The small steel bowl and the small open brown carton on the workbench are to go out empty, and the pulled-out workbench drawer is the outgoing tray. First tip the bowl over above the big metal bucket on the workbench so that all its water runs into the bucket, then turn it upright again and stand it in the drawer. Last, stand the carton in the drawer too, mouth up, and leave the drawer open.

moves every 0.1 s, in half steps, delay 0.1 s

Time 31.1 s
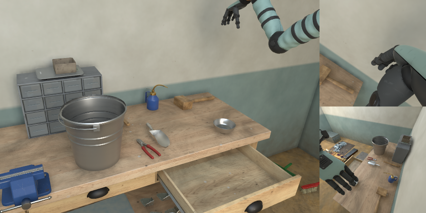C526 R602551624500600500455500589096t515488623i526605624m505606625r484606622l460602603e640557548

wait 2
Rr501490501l500498501
Rr504458494l505476507
Rr505436467l511447495
Rr504447447l512439467
Rr501476456l508460453
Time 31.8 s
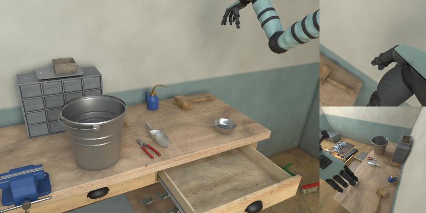C526 R601551624500600500455500589096t515488623i526605624m505606625r488564615l466577610e640557548

Rr500496477l502488464
Rr500499493l499501484
Rr500500495l500501494
R500504500
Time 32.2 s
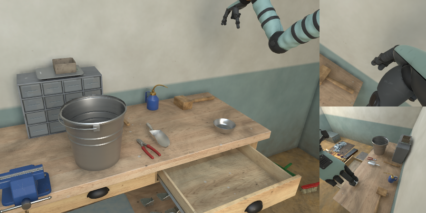C526 R601551624500600500455500589096t515488623i526605624m505606625r489539569l473538562e640557548

R500512500e500512500
R500522500e500524500
R500532500e500534502
R500540500e500540500
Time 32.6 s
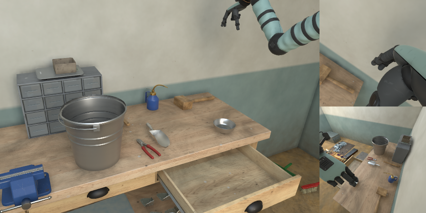C526 R601555624500600500455500589096t515488623i526605624m505606625r489540566l473537560e640562548

R500550500e500546496
R500550500e500546496
R500546500e500544498
R500542500e500542500
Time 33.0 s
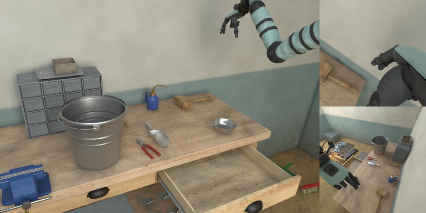C526 R601565624500600500455500589096t515488623i526605624m505606625r489540566l473537560e640572547

R500542500e500542500
R500542500e500542500
R500542500e500542500
R500542500e500542500
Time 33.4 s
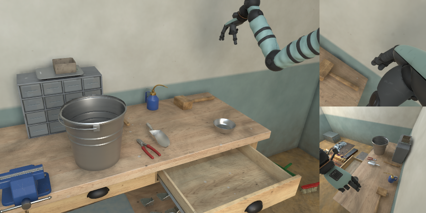C526 R601575624500600500455500589096t515488623i526605624m505606625r489540566l473537560e640582547

R500542500e500542500
R500540500e500542500
R500540500e500540500
R500538500e500540500
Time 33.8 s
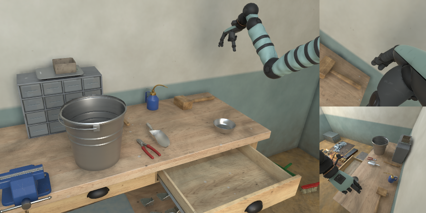C526 R601584624500600500455500589096t515488623i526605624m505606625r489540566l473537560e640591547

R500538500e500540500
R500540500e500540500
R500540500e500540500
R500538500e500540500
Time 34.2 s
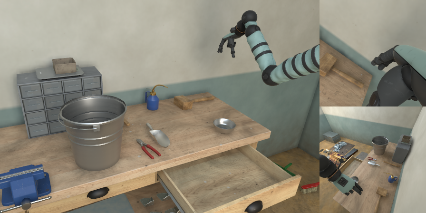C526 R601593624500600500455500589096t515488623i526605624m505606625r489540566l473537560e640600547

R500532500e500536502
R500522500e498528504
R500512500e500516504
hold
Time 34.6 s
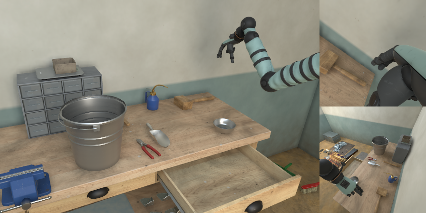C526 R601599624500600500455500589096t515488623i526605624m505606625r489540566l473537560e640605548

hold
hold
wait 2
R500502500
R498508498
